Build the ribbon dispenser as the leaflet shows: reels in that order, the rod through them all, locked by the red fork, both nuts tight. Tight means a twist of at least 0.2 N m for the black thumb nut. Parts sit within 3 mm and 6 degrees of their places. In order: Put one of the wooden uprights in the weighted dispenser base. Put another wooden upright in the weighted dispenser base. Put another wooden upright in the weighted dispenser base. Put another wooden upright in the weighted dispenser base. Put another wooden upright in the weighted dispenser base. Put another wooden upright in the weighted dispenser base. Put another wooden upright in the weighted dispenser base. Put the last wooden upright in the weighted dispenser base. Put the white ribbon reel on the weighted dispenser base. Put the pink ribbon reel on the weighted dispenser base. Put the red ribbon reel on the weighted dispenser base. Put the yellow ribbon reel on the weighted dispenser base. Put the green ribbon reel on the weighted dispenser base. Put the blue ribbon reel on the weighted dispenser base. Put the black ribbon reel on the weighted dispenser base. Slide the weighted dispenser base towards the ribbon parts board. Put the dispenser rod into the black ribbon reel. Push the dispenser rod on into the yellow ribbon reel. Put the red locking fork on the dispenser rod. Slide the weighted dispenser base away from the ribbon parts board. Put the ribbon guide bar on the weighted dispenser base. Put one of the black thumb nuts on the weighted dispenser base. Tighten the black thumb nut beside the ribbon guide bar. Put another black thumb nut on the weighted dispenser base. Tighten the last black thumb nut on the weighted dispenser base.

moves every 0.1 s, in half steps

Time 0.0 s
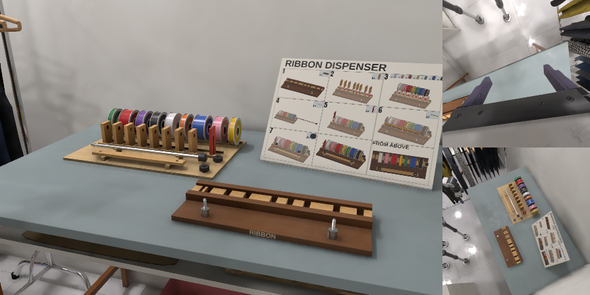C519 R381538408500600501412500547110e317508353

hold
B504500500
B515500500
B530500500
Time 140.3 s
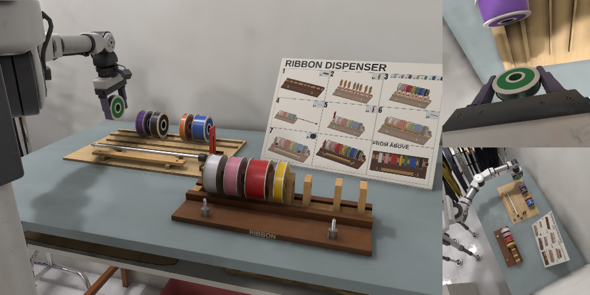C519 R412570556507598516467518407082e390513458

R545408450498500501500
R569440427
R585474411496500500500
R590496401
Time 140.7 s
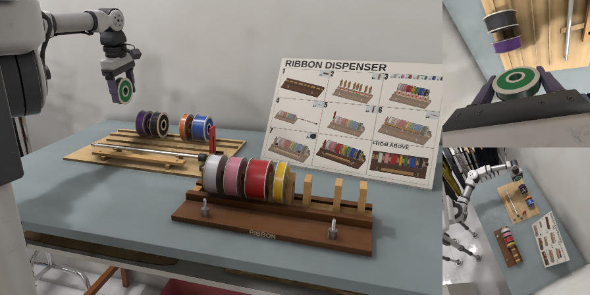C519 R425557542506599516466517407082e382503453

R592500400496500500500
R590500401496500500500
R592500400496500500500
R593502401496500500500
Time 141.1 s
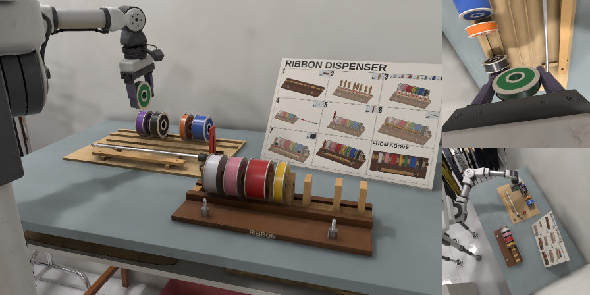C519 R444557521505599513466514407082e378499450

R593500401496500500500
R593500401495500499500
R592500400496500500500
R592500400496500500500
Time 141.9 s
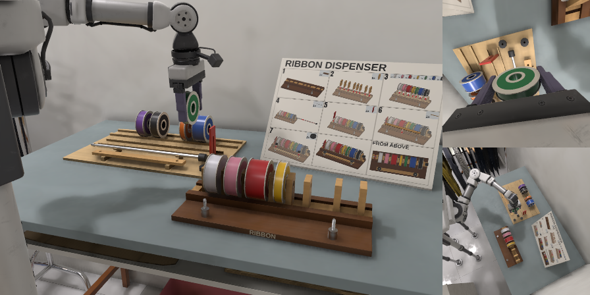C519 R481557481504600508467509406082e394492456

R591500402
R588500402496500500500
R588500402
R591500402497500502500
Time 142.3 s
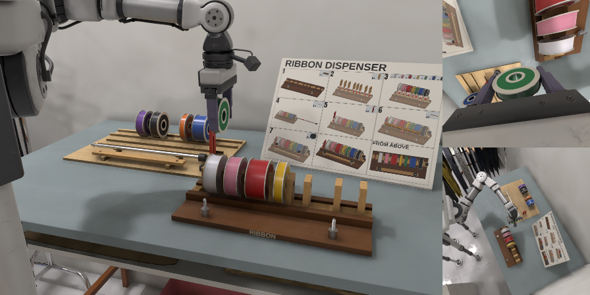C519 R503557457503600505466506406082e412490461

R591500402
R591500402496500500500
R588500402
R588500402497500499500
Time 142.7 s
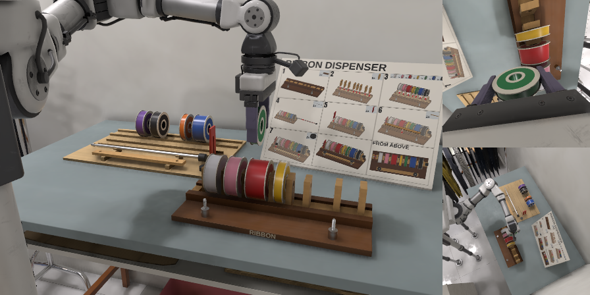C519 R522557436502600502466503406082e437489461

R586502405496500500500
R573514422
R553528444
R527534470
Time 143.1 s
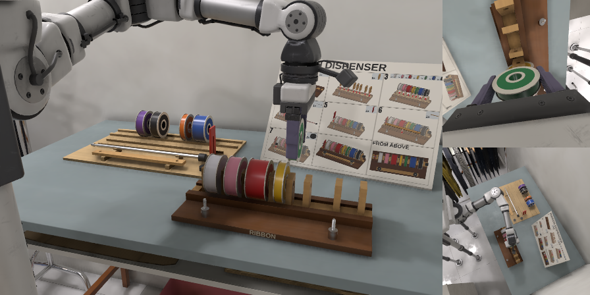C519 R538560419501600500466501406082e457490457

R508534490
R500524500
R498512501
R498506501
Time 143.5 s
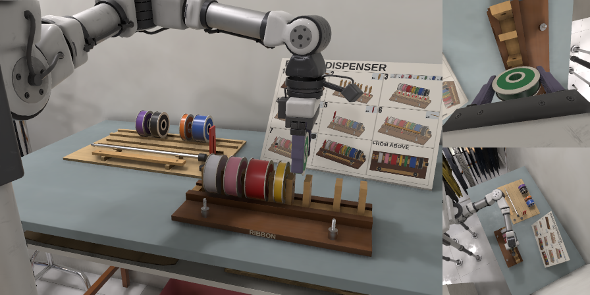C519 R539565418502600500466501406082e459493457

hold
hold
hold
R500512500500502500500
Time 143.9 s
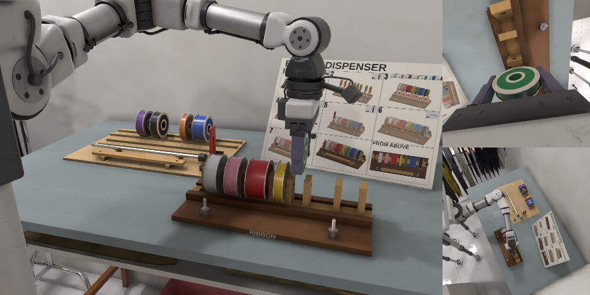C519 R539566418502600500466501406082e459493457

R500528500
R500540500
R500546500
R499550498
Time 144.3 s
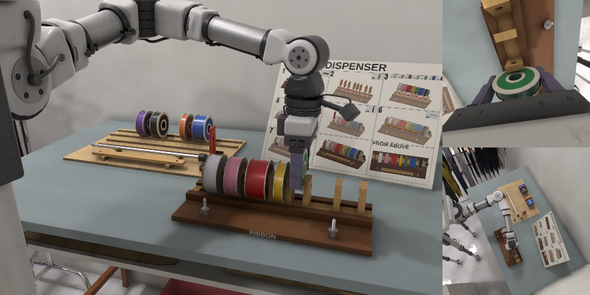C519 R539575418501600500466501406082e460497458

R499548498
R500536500
R500524500
hold
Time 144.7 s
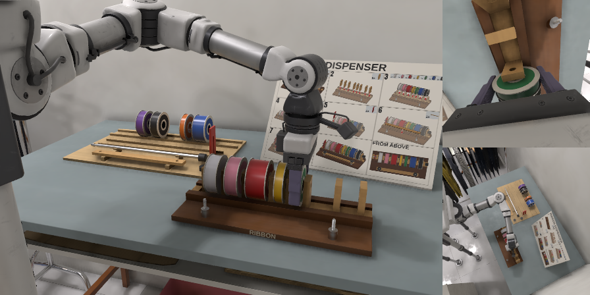C519 R539581418501600500466500406082e461501458

R500504500
hold
hold
R500500500
hold
hold
hold
R500500500500500500521
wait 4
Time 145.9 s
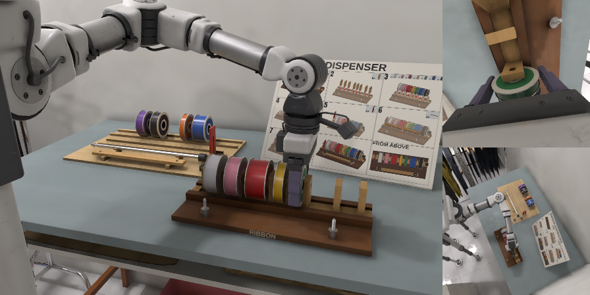C519 R539581418502600500466501406096e461501458

hold
R500494500
R500480500
R501456502
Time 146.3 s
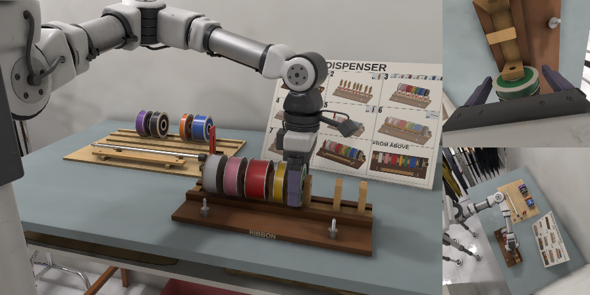C519 R539579418502600500466501406103e461500458

R499428505
R492416518
R479426547
R465450574
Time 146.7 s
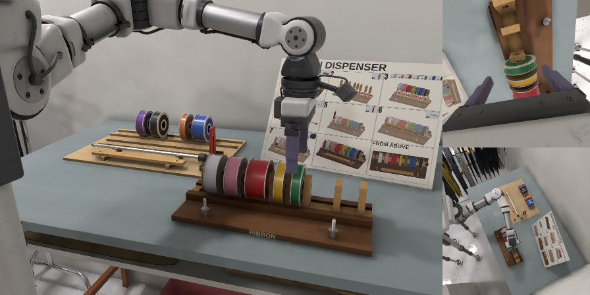C519 R537564423502600500465501406103e455492458

R456476591
R453494597
R452502600
R452502600
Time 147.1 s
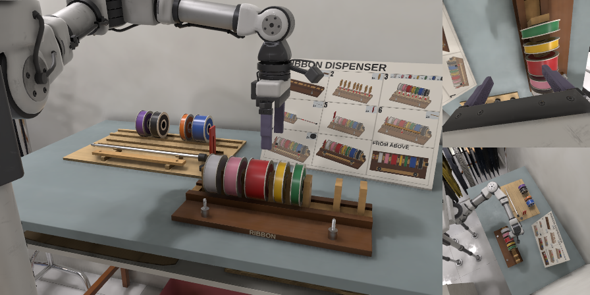C519 R527561443502600500465501406103e439492462

R451500598
R451500598
R454502599501498502500
R454502599
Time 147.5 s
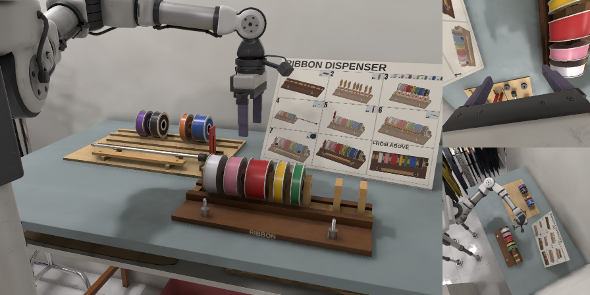C519 R518561462502600500465501406103e427494463

R453500597
R451500598
R452500600
R454502599
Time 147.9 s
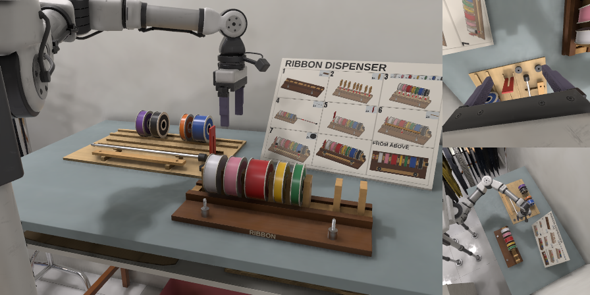C519 R508561483501600501466501406103e419496464

R453502597
R451500598
R451500598
R454500599
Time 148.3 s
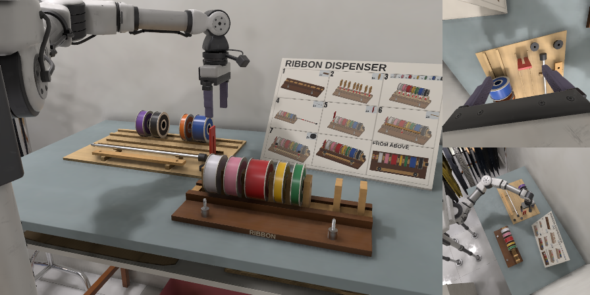C519 R496561507502600501466501406103e417499464

R454502599
R456506591503500501500
R465518574
R476528554
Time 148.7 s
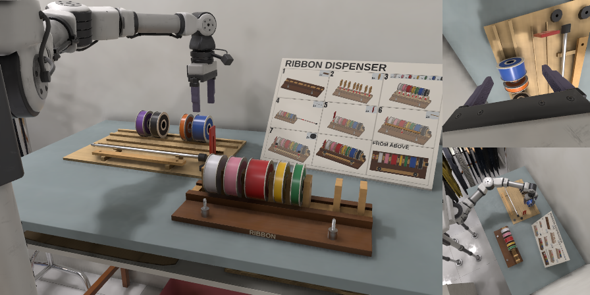C519 R487562526502600501466502406103e420503465

R490532527
R497528506
R500518500
R500508500
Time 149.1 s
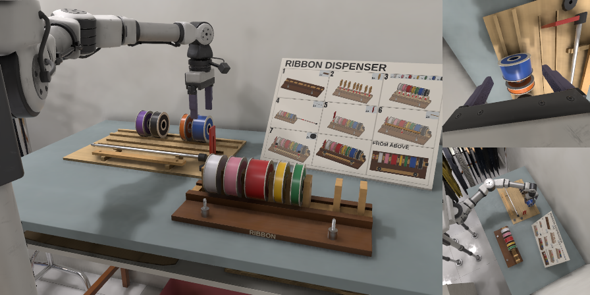C519 R485568530501600502466502406103e421506466

R502504499
hold
R500502500
hold
hold
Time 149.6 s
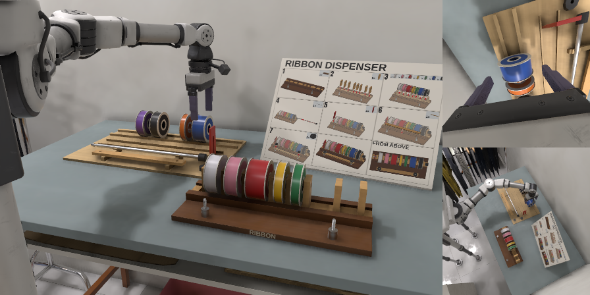C519 R485569529501600502466502406103e421507466

hold
R500512500
R501526502497500499500
R501536502
R502542499
